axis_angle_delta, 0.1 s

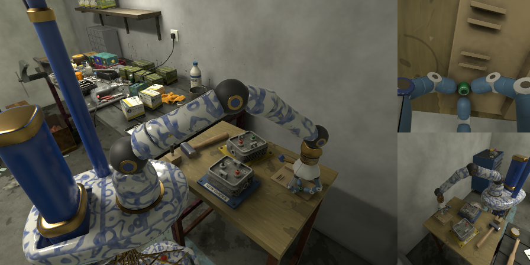R 639 -104 16, 1 0 -100, 100 10 1, 22, tips 0 -19 132, 16 10 133, -16 10 133. Base. Camera 111 -560 708, 23 79 -56, 95 -31 -5

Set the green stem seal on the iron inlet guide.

position: 0.0 0.0 -0.8; rotation: -0.22 -0.96 0.19 0.1; thumb: 0.0 0.0 0.0; index: 0.0 0.1 0.0; middle: 0.0 0.0 0.0
base: 0.0 0.0 0.0
